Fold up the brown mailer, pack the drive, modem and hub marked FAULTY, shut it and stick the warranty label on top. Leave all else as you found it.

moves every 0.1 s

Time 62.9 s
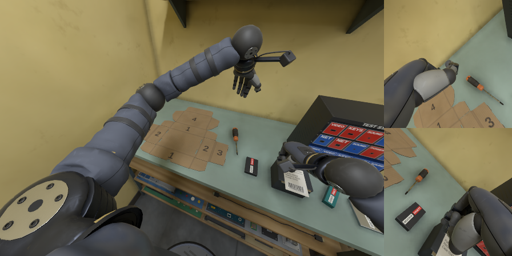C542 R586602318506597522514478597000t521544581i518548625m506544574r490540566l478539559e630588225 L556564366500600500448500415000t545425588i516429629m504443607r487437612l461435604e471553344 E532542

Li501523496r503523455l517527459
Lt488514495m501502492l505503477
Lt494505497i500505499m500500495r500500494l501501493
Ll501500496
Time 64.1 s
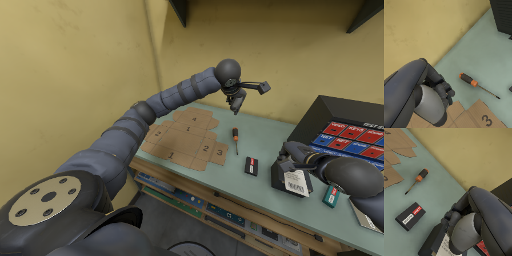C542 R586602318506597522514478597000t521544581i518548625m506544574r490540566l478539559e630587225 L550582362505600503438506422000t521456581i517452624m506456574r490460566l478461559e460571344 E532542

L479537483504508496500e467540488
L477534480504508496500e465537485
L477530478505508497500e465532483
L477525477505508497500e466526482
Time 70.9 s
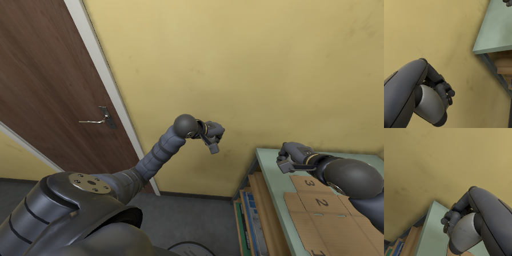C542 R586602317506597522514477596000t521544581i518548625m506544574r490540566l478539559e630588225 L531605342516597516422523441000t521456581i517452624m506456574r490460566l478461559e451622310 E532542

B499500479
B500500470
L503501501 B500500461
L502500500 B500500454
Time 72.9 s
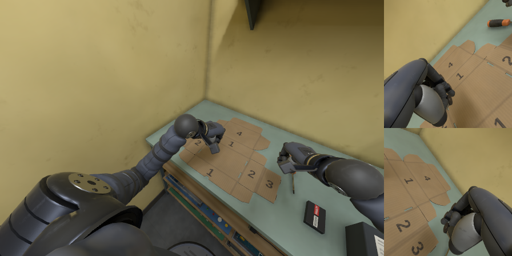C542 R587602317506597522514477596000t521544581i518548625m506544574r490540566l478539559e630588227 L532605342516597516422522442000t521456581i517452624m506456574r490460566l478461559e449622310 E532542

B500500448
L499500500 B500500456
B500500463
L498500500 B500500471
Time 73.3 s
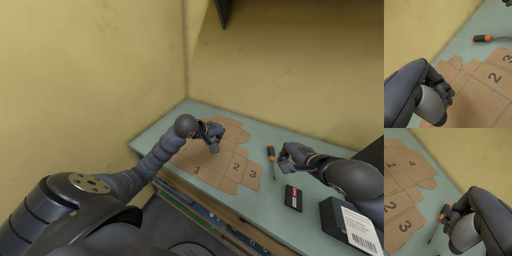C542 R587602317506597522514477596000t521544581i518548625m506544574r490540566l478539559e630588224 L531605342516597516422523442000t521456581i517452624m506456574r490460566l478461559e451622311 E532542

R499500501 B500500480
B500500489
R498500501 L499500501500499500500
hold
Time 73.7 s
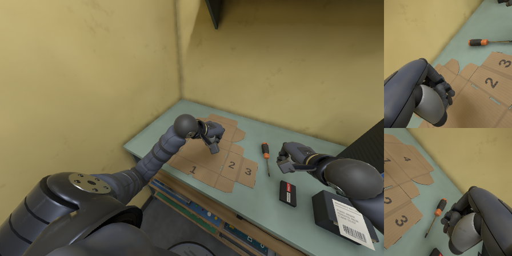C542 R586602318506597522514477596000t521544581i518548625m506544574r490540566l478539559e630588225 L531605342516597516422522441000t521456581i517452624m506456574r490460566l478461559e451622311 E532542

hold
hold
hold
E493501
E471505
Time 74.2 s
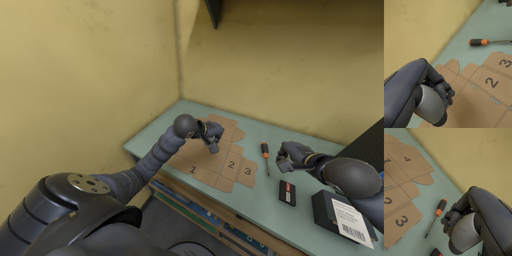C542 R585602319506597523512477597000t521544581i518548625m506544574r490540566l478539559e630588227 L529605343515597517423523440000t521456581i517452624m506456574r490460566l478461559e450622310 E531542

E442510
E418514
E413514
E431511
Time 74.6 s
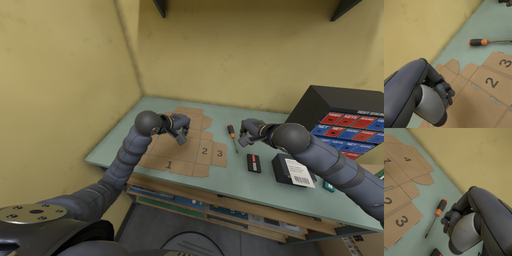C545 R553601340499597523481477595000t521544581i518548625m506544574r490540566l478539559e624587266 L492604345509597521446523419000t521456581i517452624m506456574r490460566l478461559e428621289 E512545

hold
hold
hold
hold
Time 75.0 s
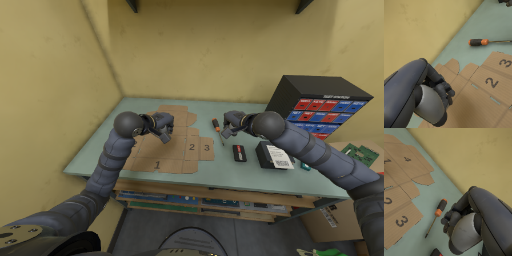C546 R542601344496597523472477593000t521544581i518548625m506544574r490540566l478539559e620586278 L481604343507597522454523414000t521456581i517452624m506456574r490460566l478461559e422621281 E507546

hold
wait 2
R494503506 L481503508
R488507513500499500500 L462505517500499500500
R484509517 L453507521
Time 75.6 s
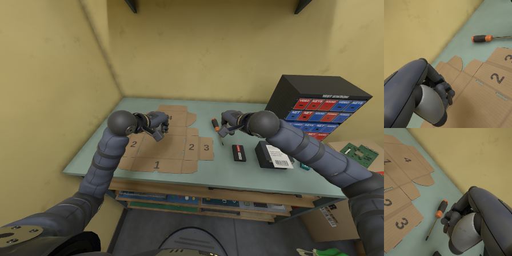C546 R539602346496597523472477593000t521544581i518548625m506544574r490540566l478539559e617588280 L473605347507597522455522414000t521456581i517452624m506456574r490460566l478461559e416620278 E507546

R484508517 L454507521
R486508516500499500500 L455507520500499500500
R487508515 L456506519
R486508515 L456506519e485494491
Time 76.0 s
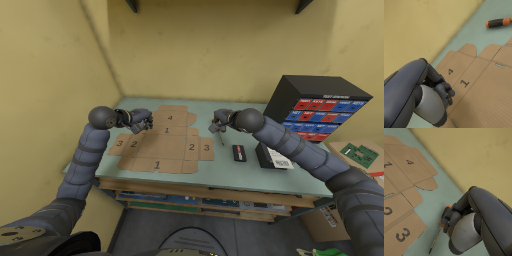C546 R534606352496597522470478593000t521544581i518548625m506544574r490540566l478539559e611590285 L457608354507597521456522413000t521456581i517452624m506456574r490460566l478461559e407617273 E507546

R485508516501499500500 L455506520501499500500
R485508516 L455507520
R486508515500499500500 L456506520500499500500
R486508515 L456506520
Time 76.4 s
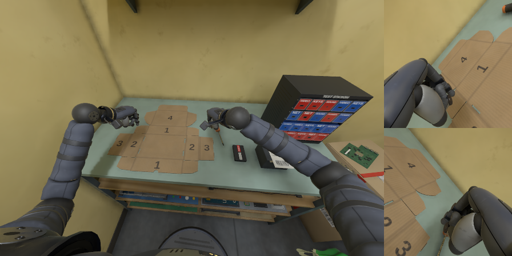C546 R527610360496597523469477592000t521544581i518548625m506544574r490540566l478539559e605591289 L435611364507597522457523413000t521456581i517452624m506456574r490460566l478461559e401614270 E507546

R486508516500499500500 L455506520500499500500
R486508516 L455506520
R487507514 L459505519501499501500
R492505509 L475503511
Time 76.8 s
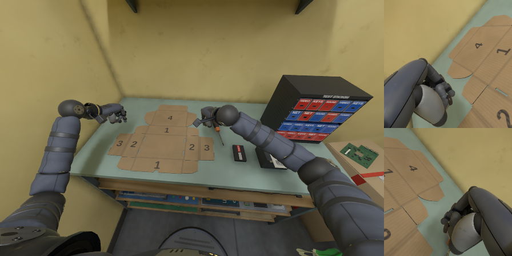C546 R521613367496597522468478592000t521544581i518548625m506544574r490540566l478539559e598592293 L416613372507597522457523412000t521456581i517452624m506456574r490460566l478461559e397609272 E507546

L491500504
hold
L502500499
R500500499
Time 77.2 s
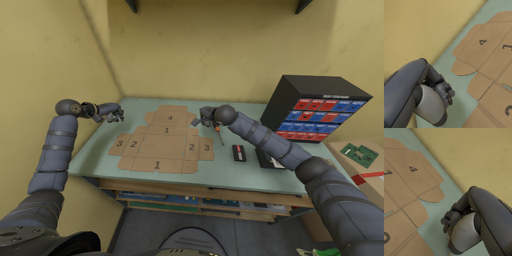C546 R520614368496597523468477592000t521544581i518548625m506544574r490540566l478539559e597592293 L413613373506597522458523412000t521456581i517452624m506456574r490460566l478461559e396608273 E507546

hold
hold
L501501500
hold
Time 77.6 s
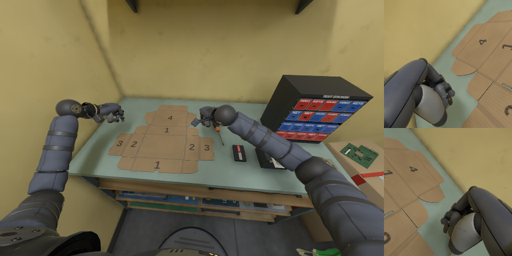C546 R520614367496597522468477592000t521544581i518548625m506544574r490540566l478539559e597592293 L414614373507597522458523412000t521456581i517452624m506456574r490460566l478461559e397608272 E507546

hold
hold
R499520511498500497500 L502519511498500502500
R499540523496500495500e485503506 L504539522497499505500e515506514
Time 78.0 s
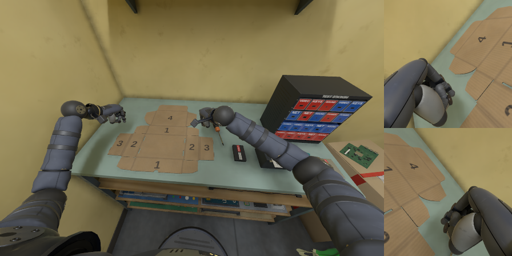C546 R520619371498598520468480592000t521544581i518548625m506544574r490540566l478539559e596593294 L414619377505598520457520412000t521456581i517452624m506456574r490460566l478461559e397609274 E507546

R498549528495500494500 L505549528496499507500e520507518
R499546527496500494500 L504547526496500507500
R499536515 L503535515
R500523504 L501523504
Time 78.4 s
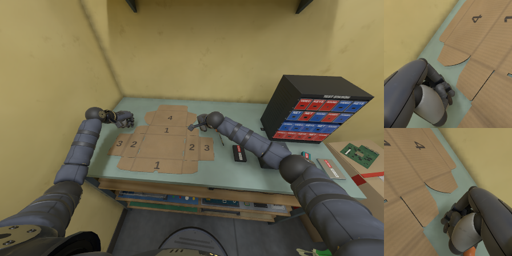C546 R520637378505599515467487593000t521544581i518548625m506544574r490540566l478539559e587595295 L415637384497599516456513411000t521456581i517452624m506456574r490460566l478461559e405611280 E507546

R500513499 L500513499
R500509499 L500508499
R500506500 L500506500
R500504500 L500505500
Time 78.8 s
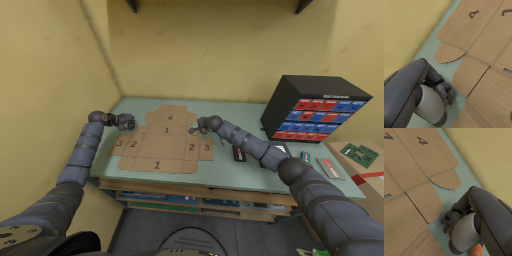C546 R520640379505599516467487593000t521544581i518548625m506544574r490540566l478539559e586597295 L415641385497599516456513411000t521456581i517453624m506456574r490460566l478461559e406612279 E507546

hold
Li500499501
Ri499500500
Li500501500
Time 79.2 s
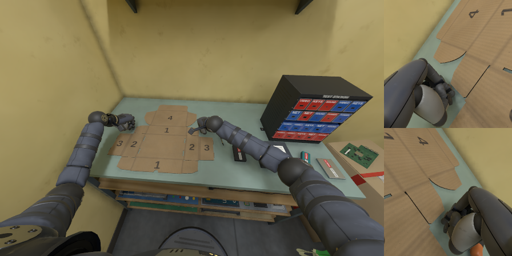C546 R520641379505599516467486593000t521544581i517548625m506544574r490540566l478539559e586597295 L415641385497599516456514411000t521456581i517453624m506456574r490460566l478461559e406612279 E507546

R500501501
R500502501 L500503500i500499500
R500504500 L500504500
L500505500i500501500
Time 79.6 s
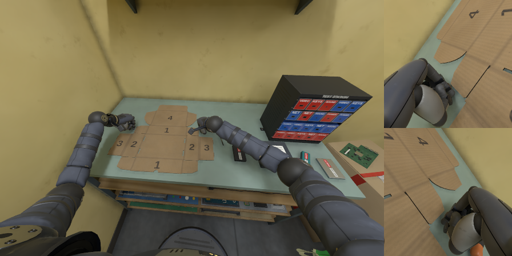C546 R519641379504599517467486593000t521544581i517548624m506544574r490540566l478539559e586597295 L415641385497599517456514411000t521456581i517452624m506456574r490460566l478461559e406612280 E507546

Li499498501
Li500498501
Li500499500
R501504501 L500504500
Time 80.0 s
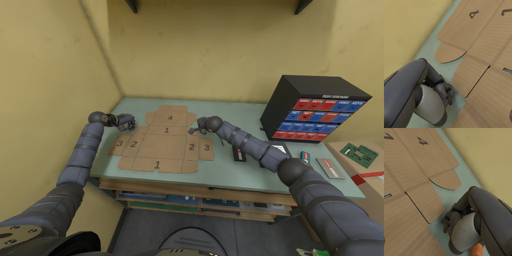C546 R519641379504599517467486593000t521544581i517548624m506544574r490540566l478539559e586597295 L415641385497598517456514411000t521456581i517452624m506456574r490460566l478461559e406612280 E507546

R506500501 L502501501i500501500
R511497500 L503498501i500501500
R509496500 L504499501
L504500500i500499500
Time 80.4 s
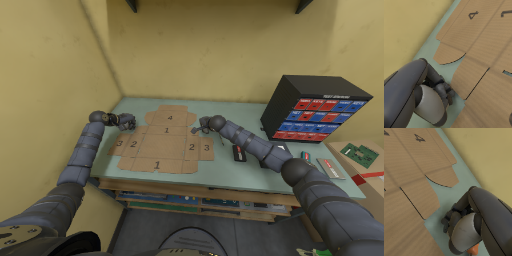C546 R523640379505599516467486593000t521544581i517548625m506544574r490540566l478539559e589597294 L416641385497599516456513411000t521456581i517453624m506457574r490460566l478461559e406612279 E507546

R499500500 L505501499
R498503500 L507501499
R498503500 L509501499
L510500499
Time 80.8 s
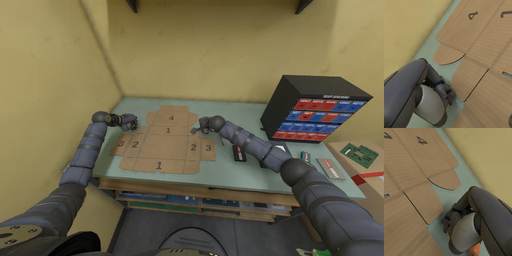C546 R522641379505599516467486593000t521544581i517548625m506544574r490540566l478539559e588597294 L419641385497599516456514411000t521456580i518455624m506457574r490460566l478461559e407613279 E507546

R497500500 L509500500
R495500500 L506500500
R496499500500500504500 L502499500500500496500
R498498500500500508500 L501498500499500492500
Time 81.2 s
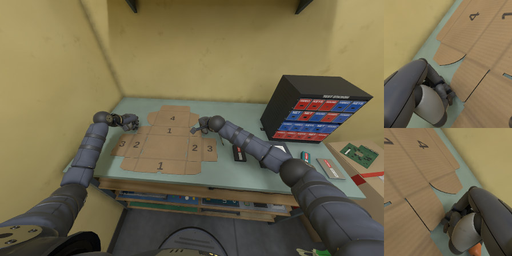C546 R521640379503599516467486593000t521544581i517547624m506544574r490540566l478539559e588598294 L421641384499599516457514411000t521456580i518455623m506457574r490460566l478461559e408614279 E507546

R499496499501500511500 L501496500499500489500
R499494499501500512500 L501494500500500488500
R499493499501499512500i500503501 L501494500500500488500i499493502
R498492499501499512500 L501493500499501488500i499492503
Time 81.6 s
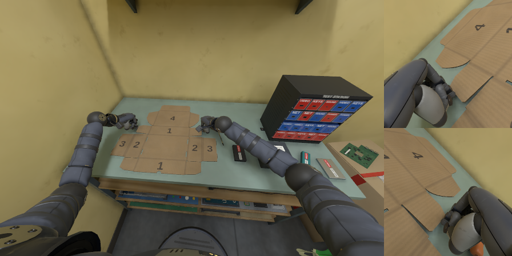C546 R521638379488598517470480593000t521544581i517546624m506544574r490540566l478539559e592599291 L421639385514598516460520411000t521456580i518455623m506457574r490460566l478461559e407613280 E507546

R497491499501500513500 L502491500499501488500i499494502
R496490500501500513500e508501495 L504490500499500488500i499494502
R494489499501499512500i499504501 L505489499499500488500i499494502
R492488499500499510500i499505502 L507489499499501489500
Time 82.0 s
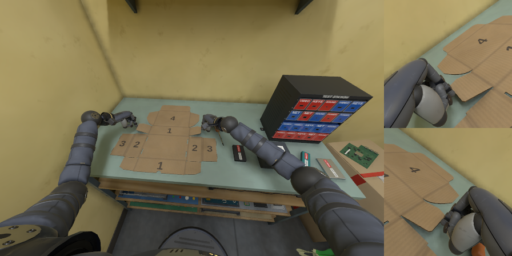C546 R520634379470594518474474593000t521544581i518546624m506544574r490540566l478539559e596600289 L422633384532594514464526410000t521456581i517452624m506457574r490460566l478461559e408613281 E507546

R491488499500500507500 L509489500500500493500i499494502
R490490500500500505500 L510491500500500496500
R495499500500499502500 L504500500
R501508500500499499500i499503501 L498509501499501501500
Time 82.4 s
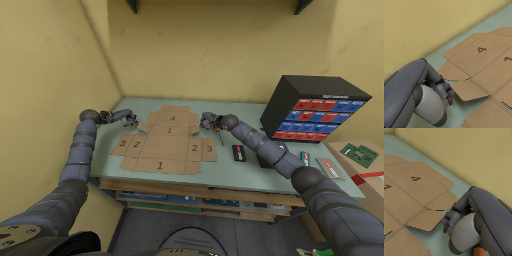C546 R519630379465592518475472593000t521544581i517547624m506544574r490540566l478539559e596600289 L423631385536592515465528411000t521456581i517452625m506457574r490460566l478461559e408613282 E507546

R506515499499500493500 L494515501500501507500
R508518499499500489500 L493518501500500511500
R507520500499500490500i499504501 L493520501500500510500
R505520500500500494500 L494520501501500506500i500498500
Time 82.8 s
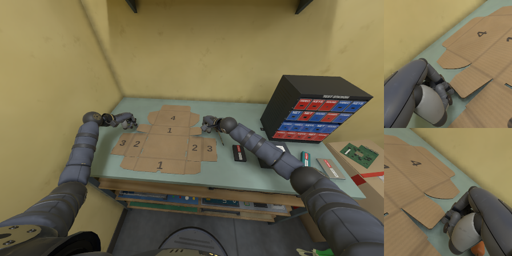C546 R522638379477596517472477593000t521544581i517550625m506544574r490540566l478539559e595600288 L420638384524596514462523411000t521456581i516448626m506457574r490460566l478461559e407613281 E507546

R500513499500500499500i500499500 L500513500501500501500i500503499
R496505500500500503500i500497499 L505505499500500497500i500503499
R495498500500500505500 L505498499499500494500i500501500
R496496500501500507500 L503496499499500493500
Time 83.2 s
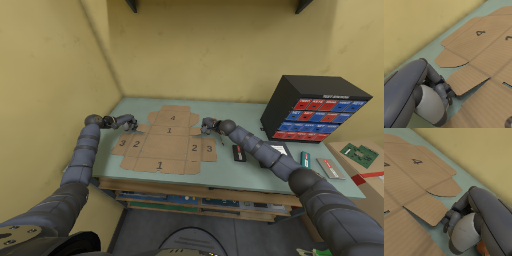C546 R521640379474595517473476593000t521544581i517548624m506544574r490540566l478539559e594602288 L421640384528595514463525411000t521456581i517453624m506457574r490460566l478461559e408614280 E507546

R496493500501500508500i500498500 L504493500500500492500
R495492500500500508500 L505492500500500492500
R493490500500500508500 L508491500499500492500
R490490500501499508500i500502501 L510490499499500492500
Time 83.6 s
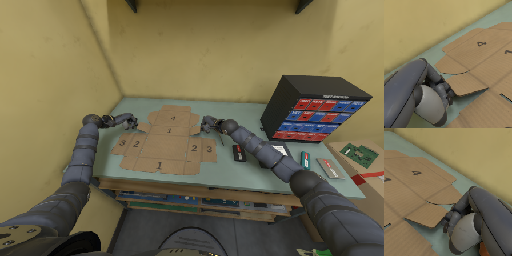C546 R519636379462591518477471593000t521544581i518545624m506544574r490540566l478539559e595603287 L424636384540591514466529410000t521456581i517453624m506457574r490460566l478461559e409614281 E507546

R487489500501499508500i500502501 L513489499500500493500
R484488500500500507500i500503501 L516489499500501494500i500498501
R480487500i499504501 L520487499499501496500
R476486501500500501500i499503501 L523487499
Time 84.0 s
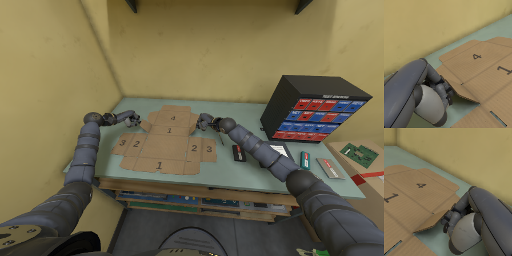C546 R513631379455588518479470593000t521544581i518547624m506544574r490540566l478539559e593603288 L429631384546587514468531410000t521456581i517452625m506457574r490460566l478461559e411614282 E507546

R473486502i499503501 L526487498
R472490502e481497511 L529490498
R470496502 L531496498
R469503502 L531503498i499498501
